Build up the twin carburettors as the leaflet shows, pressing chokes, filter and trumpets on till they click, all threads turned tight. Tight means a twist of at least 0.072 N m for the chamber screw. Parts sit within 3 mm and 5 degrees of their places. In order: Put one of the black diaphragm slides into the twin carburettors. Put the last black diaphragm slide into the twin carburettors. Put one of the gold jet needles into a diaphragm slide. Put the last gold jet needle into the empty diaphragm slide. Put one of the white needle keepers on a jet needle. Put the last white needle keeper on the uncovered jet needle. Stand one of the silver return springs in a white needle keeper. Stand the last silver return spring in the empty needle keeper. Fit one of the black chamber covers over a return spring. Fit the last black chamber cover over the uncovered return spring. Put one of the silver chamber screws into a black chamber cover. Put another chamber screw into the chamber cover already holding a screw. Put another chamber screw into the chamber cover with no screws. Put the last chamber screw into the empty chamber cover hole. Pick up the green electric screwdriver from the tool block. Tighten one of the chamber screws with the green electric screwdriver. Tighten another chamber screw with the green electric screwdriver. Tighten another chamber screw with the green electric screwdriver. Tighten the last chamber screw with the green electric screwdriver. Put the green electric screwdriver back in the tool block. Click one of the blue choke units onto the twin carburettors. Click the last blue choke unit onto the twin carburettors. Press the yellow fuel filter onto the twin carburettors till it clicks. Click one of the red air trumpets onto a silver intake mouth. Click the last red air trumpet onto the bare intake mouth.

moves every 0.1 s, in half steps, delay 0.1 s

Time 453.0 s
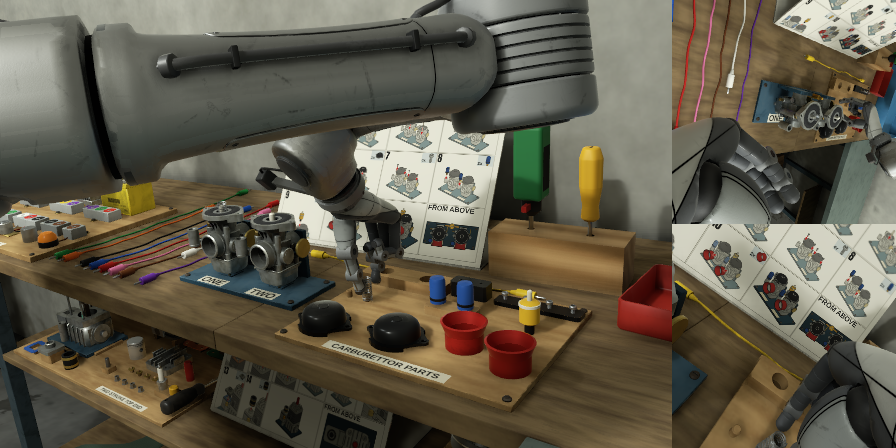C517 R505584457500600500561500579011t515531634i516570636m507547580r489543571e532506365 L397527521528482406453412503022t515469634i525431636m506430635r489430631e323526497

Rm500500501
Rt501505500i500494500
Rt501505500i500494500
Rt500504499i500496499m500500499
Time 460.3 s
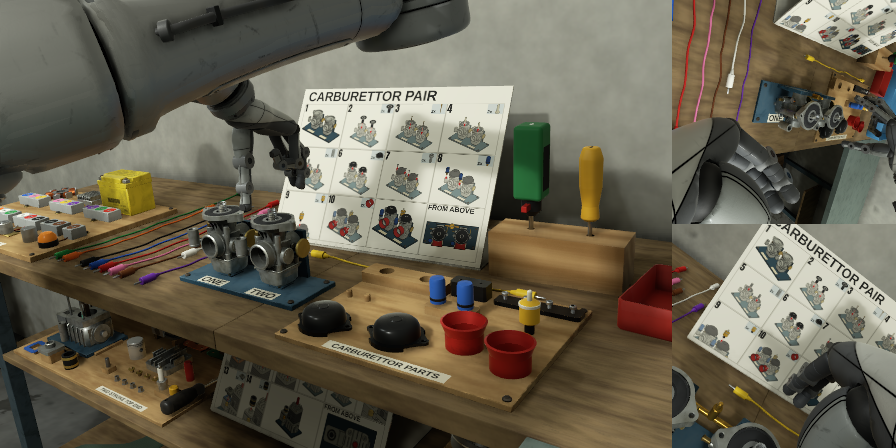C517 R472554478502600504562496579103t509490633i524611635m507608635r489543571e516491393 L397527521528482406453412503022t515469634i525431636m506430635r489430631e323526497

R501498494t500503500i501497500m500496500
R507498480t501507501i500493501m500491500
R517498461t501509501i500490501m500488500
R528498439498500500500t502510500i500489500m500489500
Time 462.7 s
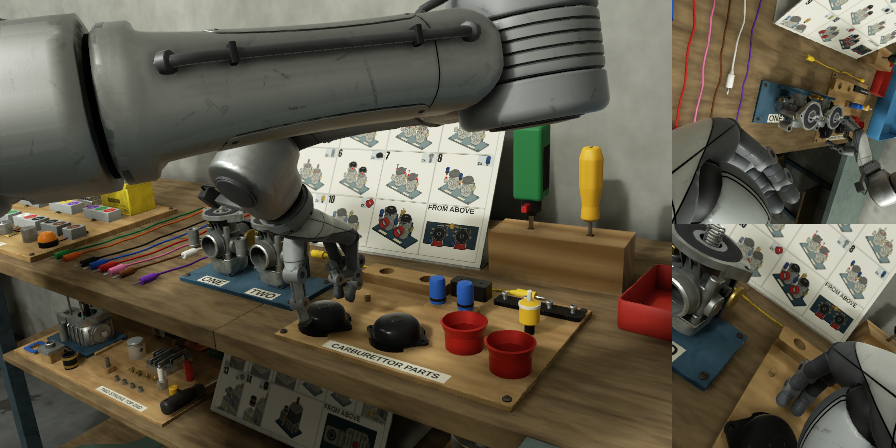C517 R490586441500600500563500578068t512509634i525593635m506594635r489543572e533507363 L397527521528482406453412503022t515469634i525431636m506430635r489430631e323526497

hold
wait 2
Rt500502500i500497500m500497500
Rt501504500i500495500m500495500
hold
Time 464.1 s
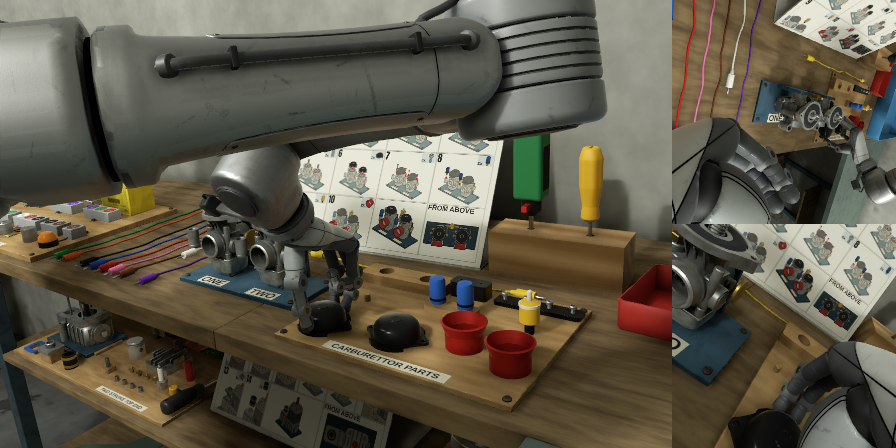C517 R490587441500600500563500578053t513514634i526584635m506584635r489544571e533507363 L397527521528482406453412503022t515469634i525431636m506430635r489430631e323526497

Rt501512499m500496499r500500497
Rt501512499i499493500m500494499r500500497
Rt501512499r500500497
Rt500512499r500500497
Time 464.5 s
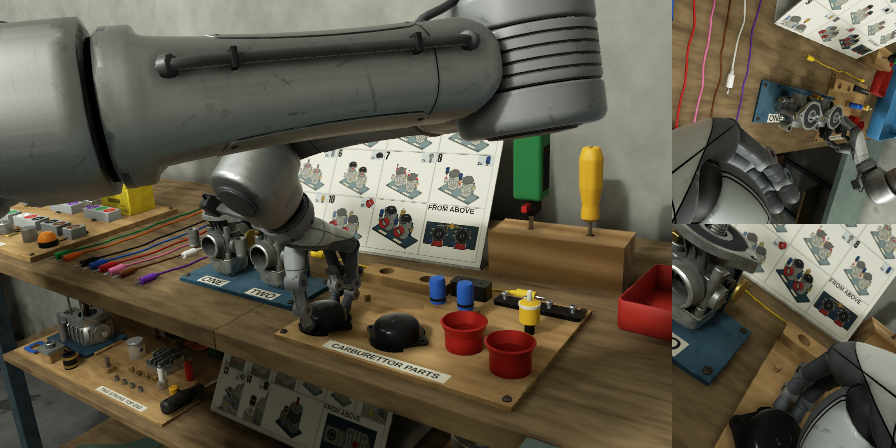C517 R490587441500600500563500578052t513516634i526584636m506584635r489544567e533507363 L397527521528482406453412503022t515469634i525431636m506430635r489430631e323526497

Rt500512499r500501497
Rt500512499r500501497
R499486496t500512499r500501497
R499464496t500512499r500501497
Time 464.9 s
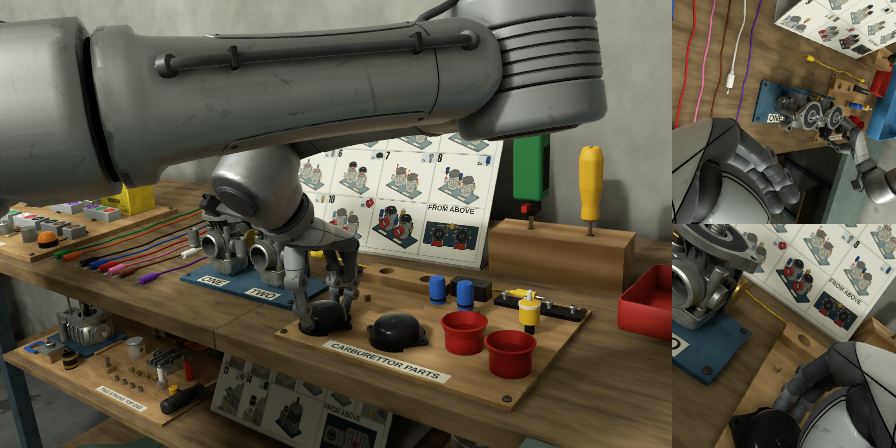C517 R490586441500600500563500578052t513516634i526584636m506583635r489545563e533507363 L397527521528482406453412503022t515469634i525431636m506430635r489430631e323526497

R500438498t500512498
R500416498t500512498r500501498
R495402503t500512498r500501499
R485402516t500512499
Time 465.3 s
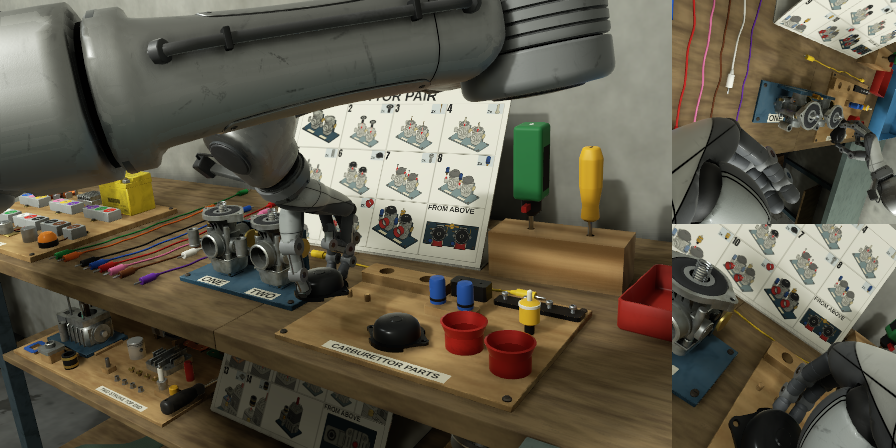C517 R489569442500600500563500578052t513516634i526584636m506583635r489546560e533497361 L397527521528482406453412503022t515469634i525431636m506430635r489430631e323526497

R474414535t500512499
R458432556t500512499
R444454574t500512499
R436476582t500512499
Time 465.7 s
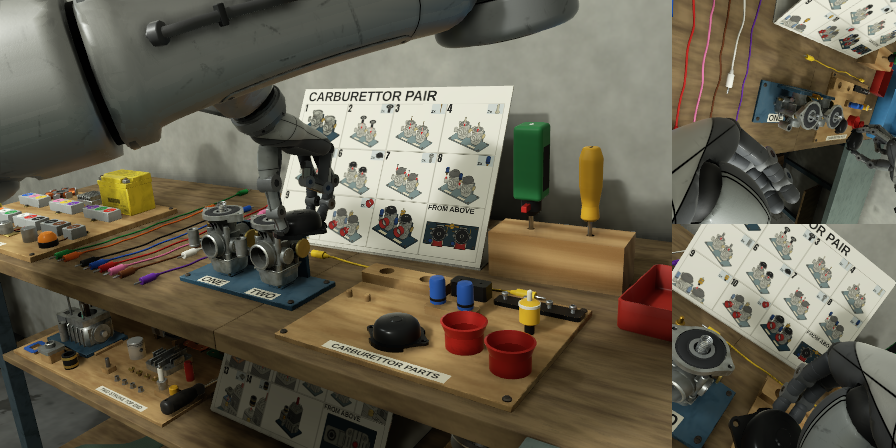C517 R481555453500600500563501578052t513515634i526584636m506583635r489546560e527489374 L397527521528482406453412503022t515469634i525431636m506430635r489430631e323526497

R434492584t500512499
R434498584502498500500t500512499
R434498584t500512499
R434498584t500512499
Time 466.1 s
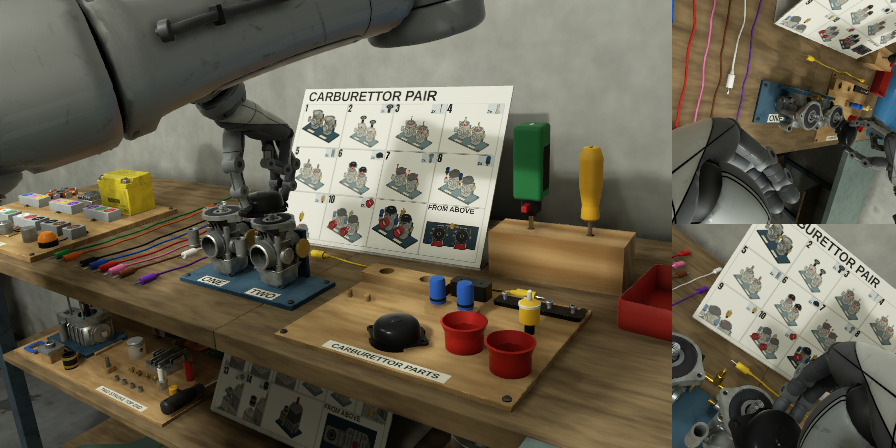C517 R467554473500600499562501578052t513515634i526584636m506583635r489546560e515490394 L397527521528482406453412503022t515469634i525431636m506430635r489430631e323526497

R436500584t500512498
R436498584t500512498
R444500574t500512498
R456504556t500512499
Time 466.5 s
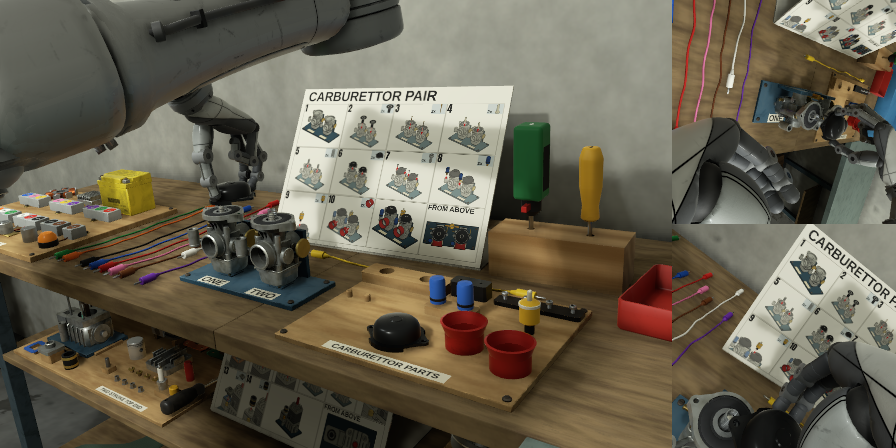C517 R455554489500600499562501578052t513516634i526584636m506583635r489546560e503491407 L397527521528482406453412503022t515469634i525431636m506430635r489430631e323526497

R475506533t500512499
R493504512t500512499
Rt500512499
Rt500512499
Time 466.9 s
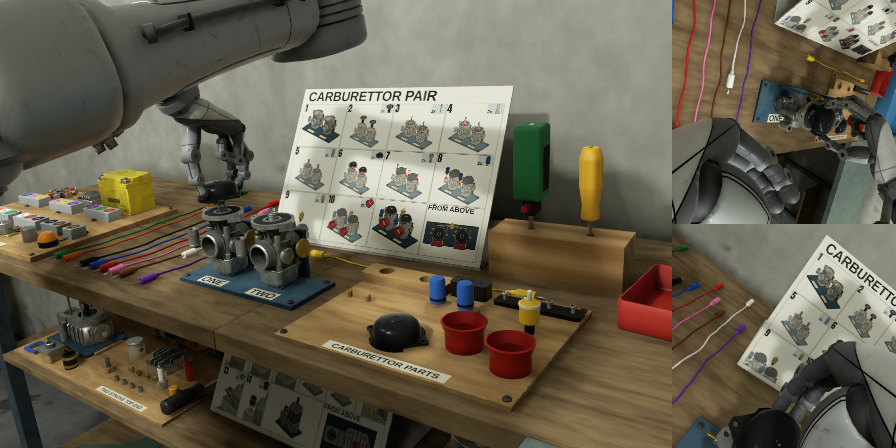C517 R450555496500600500562500578052t513515634i526584636m506583635r489546560e495492413 L397527521528482406453412503022t515469634i525431636m506430635r489430631e323526497

Rt500512499
R499504496502500501500t500512499
R501516496505500503500t499512499
R503524495505500503500t499512499
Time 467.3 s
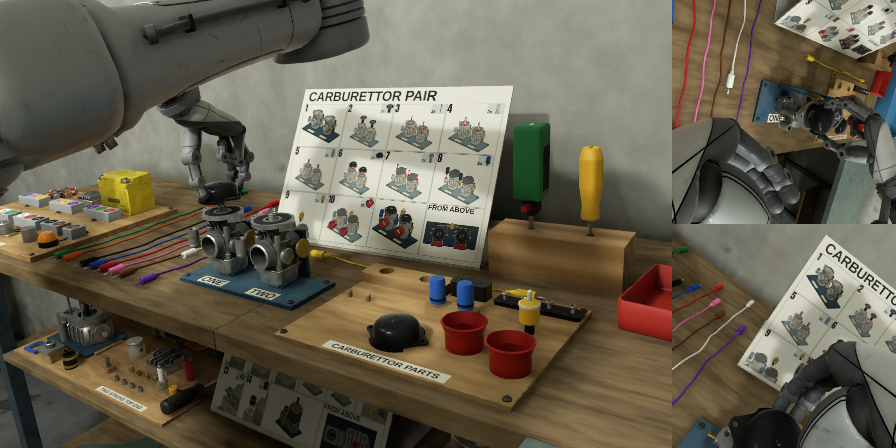C517 R450557496499600501562500578052t513515634i526584636m506583635r489546560e496494413 L397527521528482406453412503022t515469634i525431636m506430635r489430631e323526497

R503524495t499512498
R501516496t499512498
Rt499512498
Rt499512499
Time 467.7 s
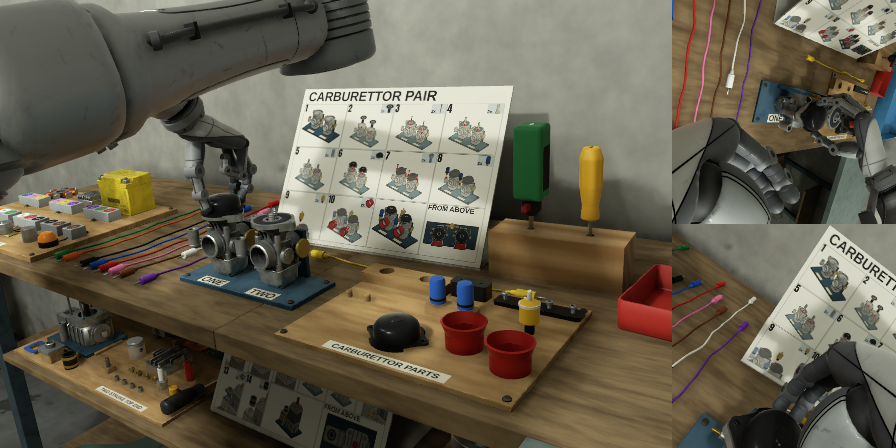C517 R450561495498600502562499578052t513515634i526584636m506583635r489546560e497496412 L397527521528482406453412503022t515469634i525431636m506430635r489430631e323526497

R500498498t499512499
Rt499512499
Rt500506499i500497499m500497499
R501500496t500500499i500501500m500501500
Rt500499500
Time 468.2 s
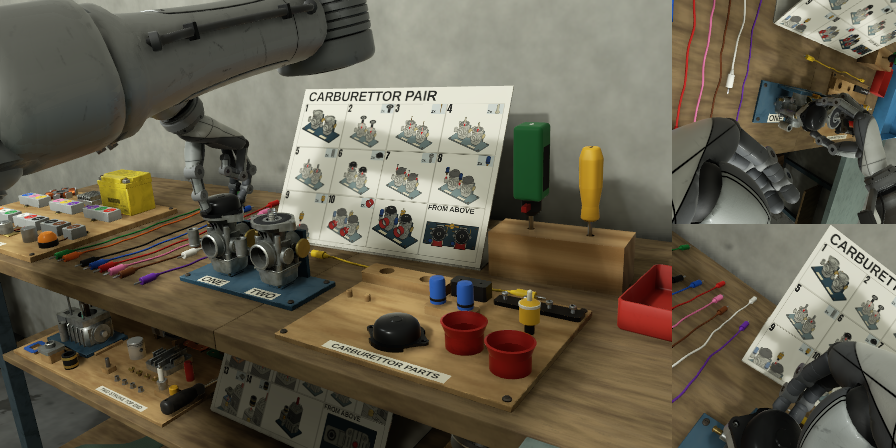C517 R450561495498600502562499578052t513515634i526584636m506583635r489546560e497496413 L397527521528482406453412503022t515469634i525431636m506430635r489430631e323526497

Ri500501500m500501500
R500498498i500501500m500501500
Rt500499500m500501500
Rt499495500i500505500m500505500
Rt499494500i500508500m500507500r500498505
Rt499496500
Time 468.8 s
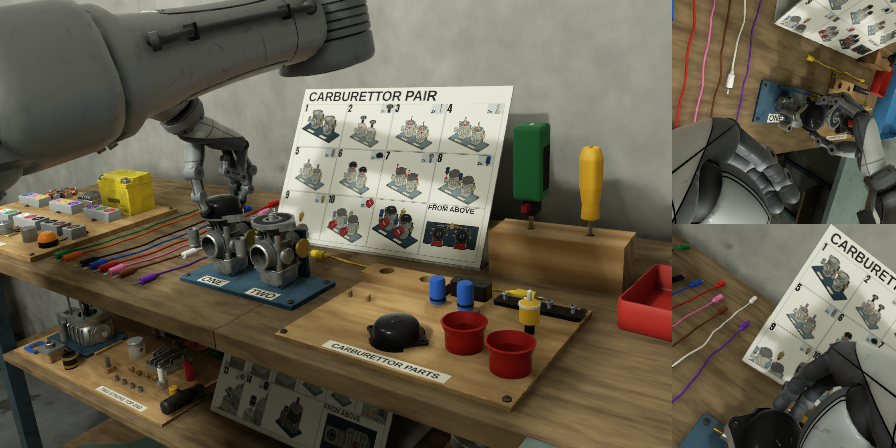C517 R450561495498600502562499578061t512511634i526588636m506588635r489546560e497496413 L397527521528482406453412503022t515469634i525431636m506430635r489430631e323526497

Rt500499500i500503500r500499506
Rr500499506
R502486493m500501500r500499506
R508466490
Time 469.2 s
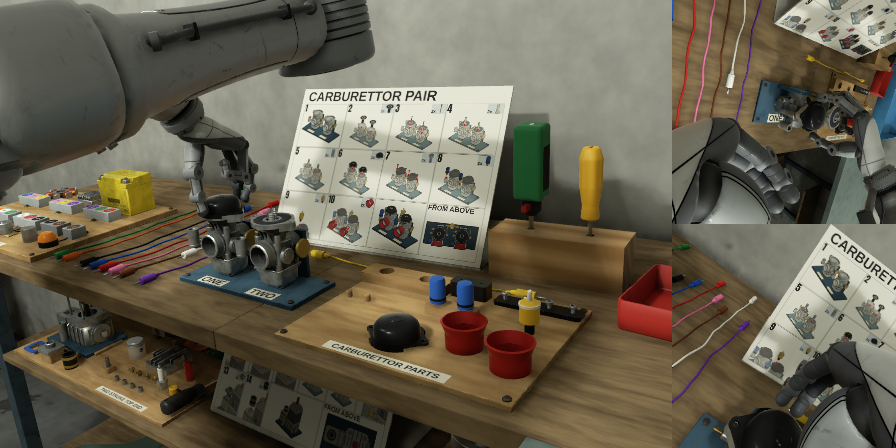C517 R450561495498600502562499578068t512509634i526593636m506592635r489544567e497496413 L397527521528482406453412503022t515469634i525431636m506430635r489430631e323526497

R524460471
R547470447
R565484428
R573494420498498500500
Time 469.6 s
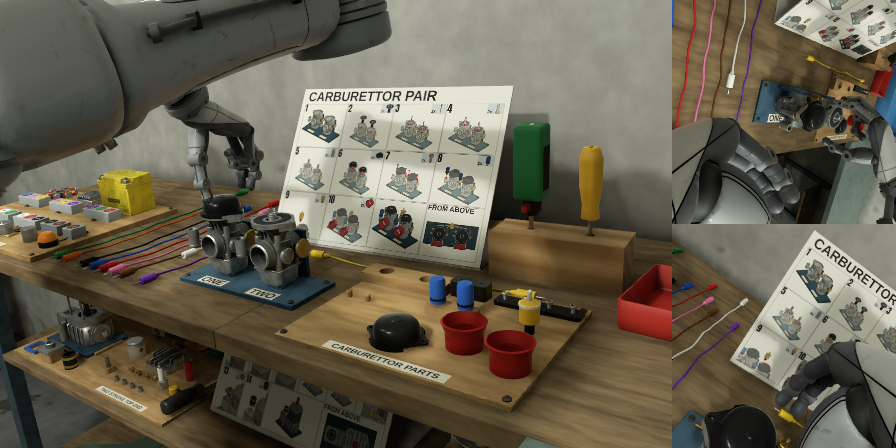C517 R457554488499600503562499578068t512509634i526593636m506593635r489543571e507491403 L397527521528482406453412503022t515469634i525431636m506430635r489430631e323526497

R573498418
R573500418498498499500
R571502421
R571504421
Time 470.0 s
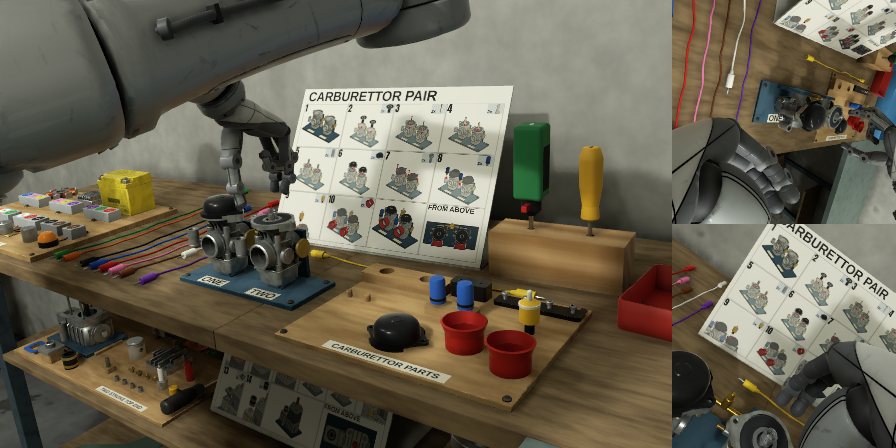C517 R472554471499600503561499579068t512509634i526593636m506593635r489543571e521489386 L397527521528482406453412503022t515469634i525431636m506430635r489430631e323526497

R573510420496498499500
R571516421
R569522421
R568526424
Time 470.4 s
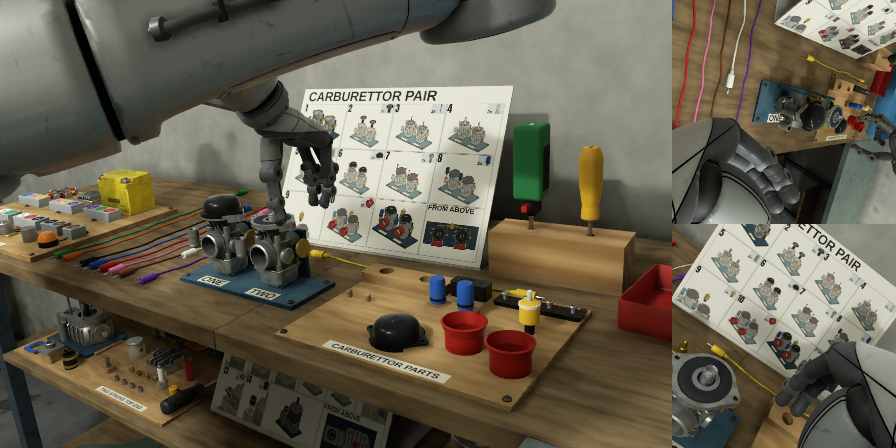C517 R486556456499600501560499580068t512509634i526593636m506593635r489543571e528490371 L397527521528482406453412503022t515469634i525431636m506430635r489430631e323526497

R568532426498498500500
R568534426
R566534426
R561532429500498498500
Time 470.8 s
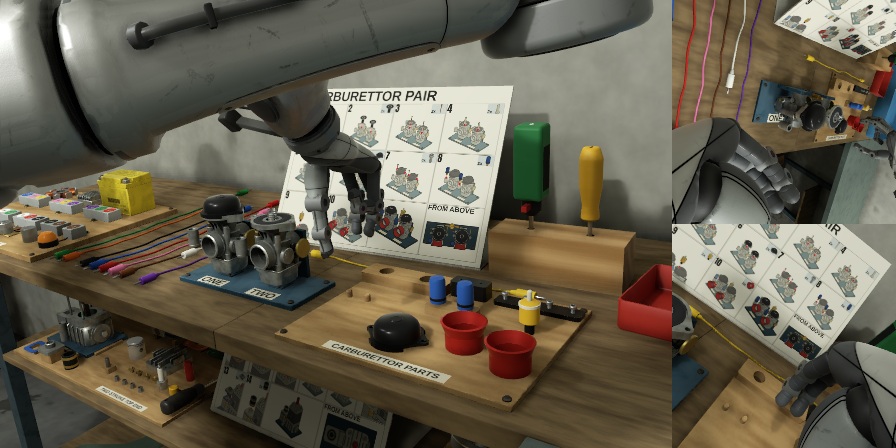C517 R500563440499600501559500580068t512509634i526593636m506593635r489543571e535492349 L397527521528482406453412503022t515469634i525431636m506430635r489430631e323526497

R552526442
R536518460
R519510477
R508502490
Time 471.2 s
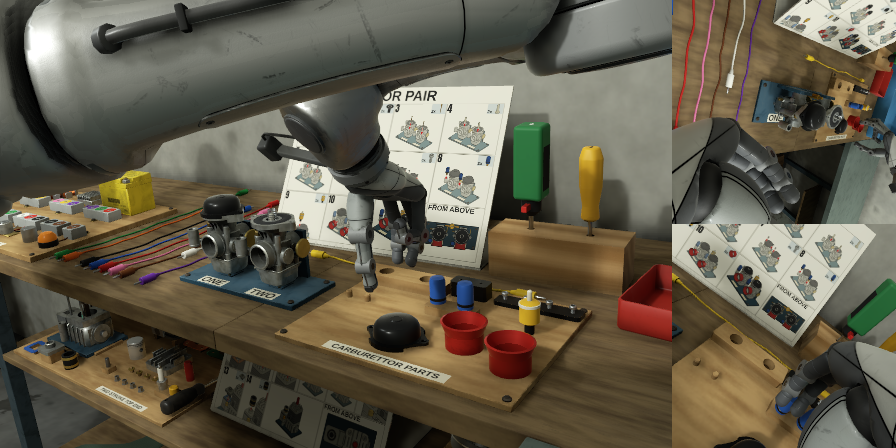C517 R511569428500600501559500581068t512509634i526593636m506593635r489543571e536493333 L397527521528482406453412503022t515469634i525431636m506430635r489430631e323526497

hold
hold
hold
R500524500
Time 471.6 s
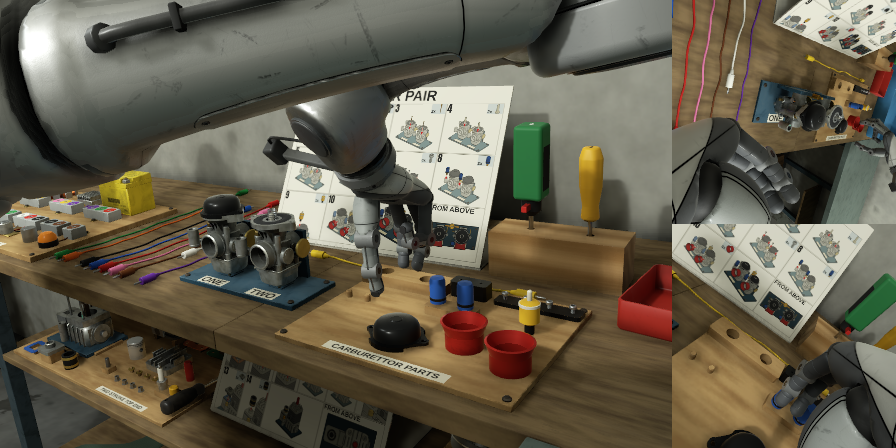C517 R512569427500600500559500581068t512509634i526593636m506593635r489543571e536493331 L397527521528482406453412503022t515469634i525431636m506430635r489430631e324526497

R500548502
R500562502498500500500
R500564500
R500552500
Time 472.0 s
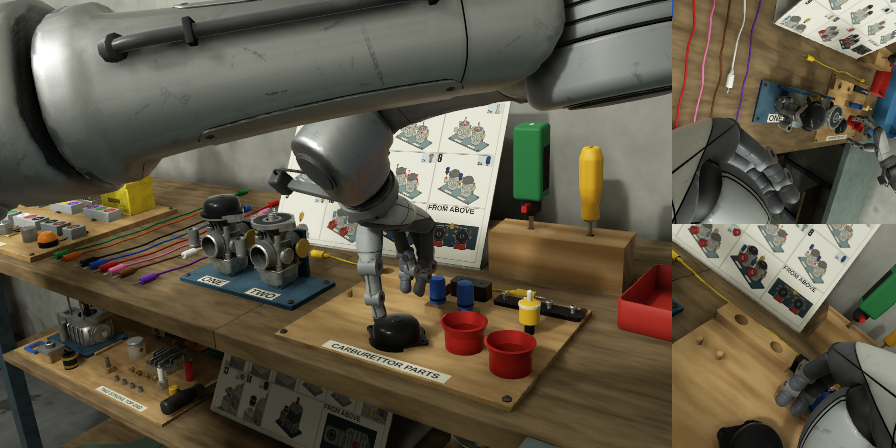C517 R512582428500600499559501581068t512509634i526593636m506593635r489543571e537500335 L398527521528482406453412503022t515469634i525431636m506430635r489430631e324526497

R500536498
R499520496
hold
hold
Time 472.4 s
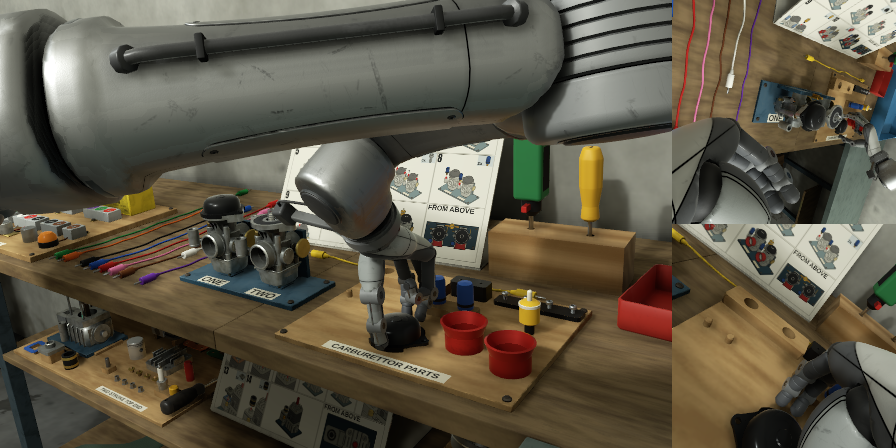C517 R512587428500600499559501581068t512509634i526593636m506593635r489543571e537503336 L397527521528482406453412503022t515469634i525431636m506430635r489430631e323526497

hold
R500498498t501503500i500498500m500497500
Rt501505500i500496500m500495500
hold
Rt501505500i500496500m500495500
Rt501504500i500495500m500495500
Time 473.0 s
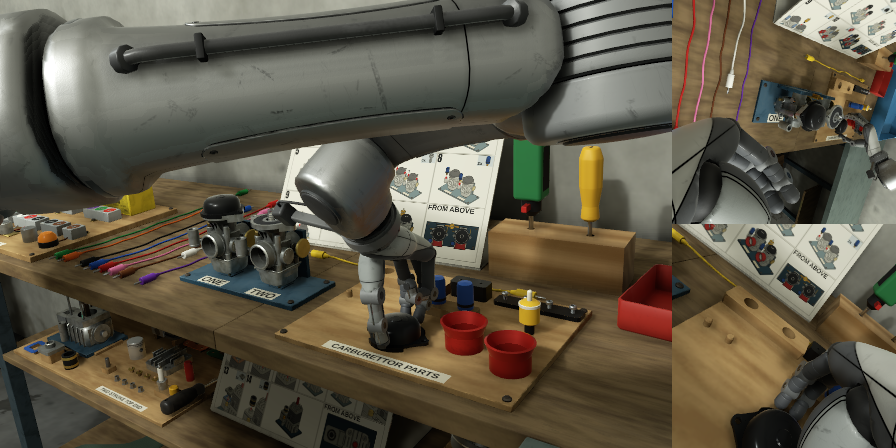C517 R512587428500600499559501581058t513514634i526589636m506588635r489543571e537503336 L397527521528482406453412503022t515469634i525431636m506430635r489430631e323526497

Rt501504500m500495500
Rt500499500i500495500m501500500
Ri500494500m500501500
Rt500501500i500499500m500499500
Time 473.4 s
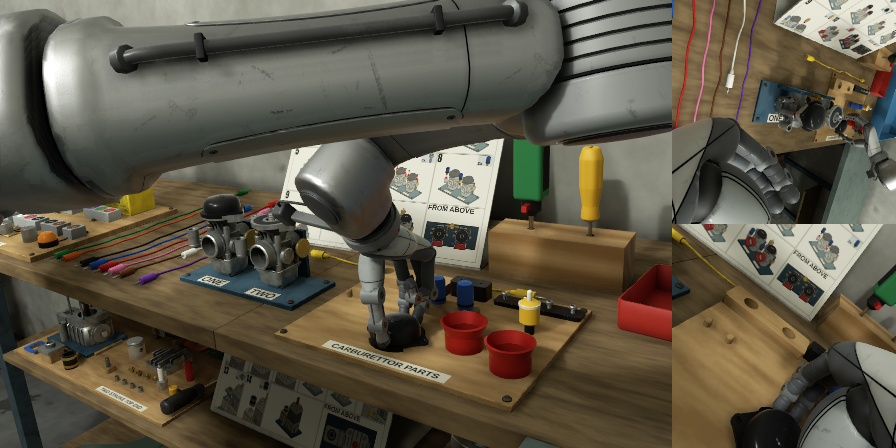C517 R512587428500600499559501581055t512513634i526584636m507586635r489543571e537503336 L397527521528482406453412503022t515469634i525431636m506430635r489430631e323526497

Rt501508499i499499499m500496499r500500499
Rt501513499i499497499m500494499r500500497
Rt501513499i499495499
Rt501512499i500494499m500495499r500500497
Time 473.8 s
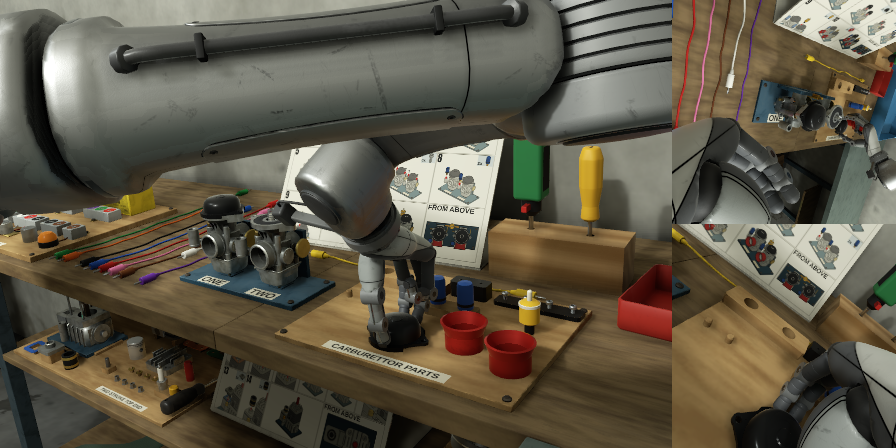C517 R512587428500600499559501581052t513516634i526584635m507584635r489543569e537503336 L397527521528482406453412503022t515469634i525431636m506430635r489430631e323526497

Rt501512499i500493499m500493499r500500497
Rt500511499r500500497
Rt500512499r500500497
Rt501512499m500494499r500501497
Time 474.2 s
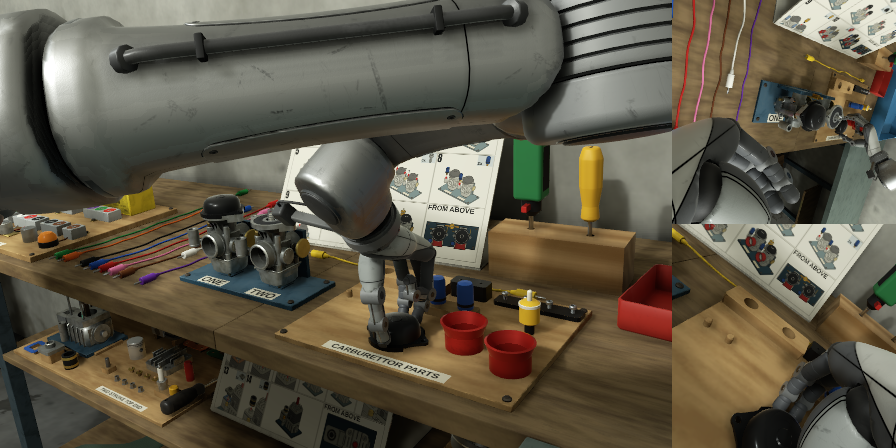C517 R512587428500600499559501581052t513516634i526584635m507584635r489543565e537503336 L397527521528482406453412503022t515469634i525431636m506430635r489430631e323526497

R498486499t501512499r500501497
R498464500t501512499r500501497
R490440511t501512499r500501498
R476422527t501512499
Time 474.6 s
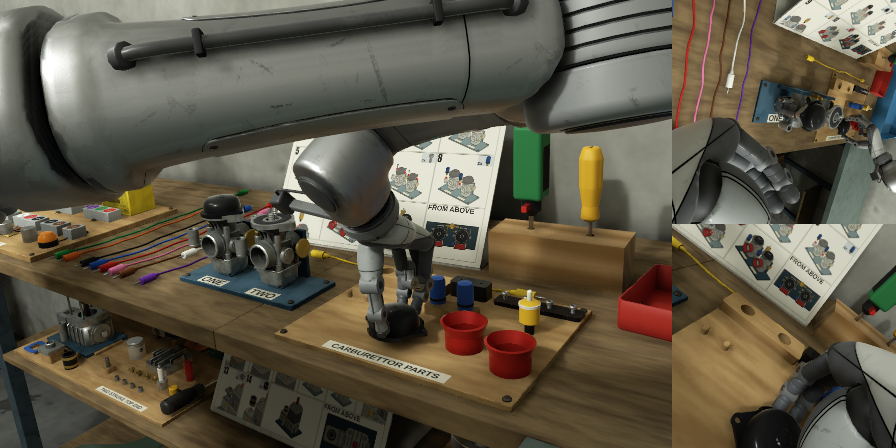C517 R512580429500600500559500581052t513516634i526584635m507584635r489545561e537500336 L398527521528482406453412503022t515469634i525431636m506430635r489430631e323526497

R462420545t501512499r500502499
R450430558t501512499
R444438567t501512499e485474588
R441442570t501512499
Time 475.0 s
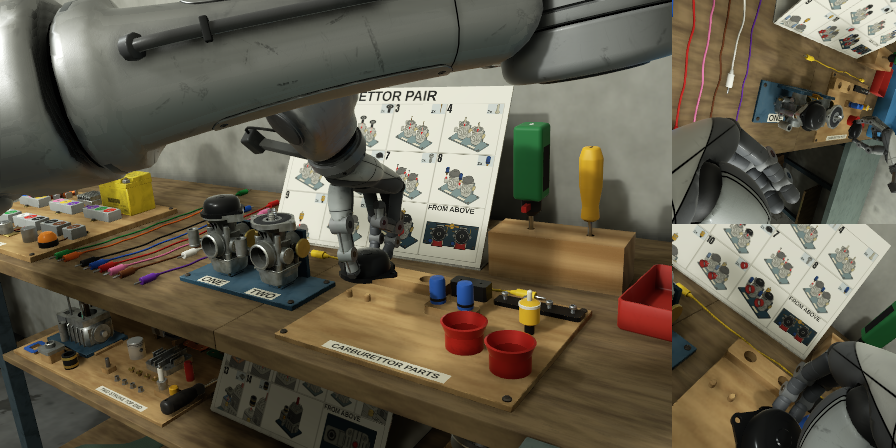C517 R502565441500600499559501581052t513516634i526584635m507584635r489547560e535494350 L397527521528482406453412503022t515469634i525431636m506430635r489430631e324526497

R439446571t501512499
R437452571t501512499
R436464574502500500500t501512499
R435478578t501512499
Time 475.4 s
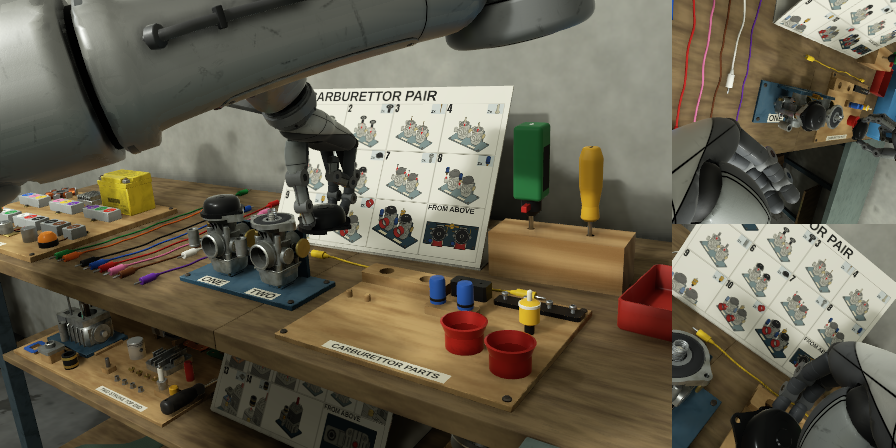C517 R490556455500600499559501581052t513516634i526584635m507584635r489547560e531491365 L397527521528482406453412503022t515469634i525431636m506430635r489430631e323526497

R435488580t501512499
R435494578t501512499
R442500566t501512499
R457504550t501512498
